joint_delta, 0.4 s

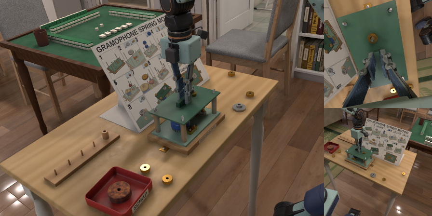R joints -27 31 -49 106 27 55 72, 484 -94 121, 0 -1 -100, -96 27 0, 13. Torso joints 281. Camera 189 698 611, 36 -77 -53, -92 -37 -10

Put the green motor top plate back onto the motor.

R498497499502498499501487
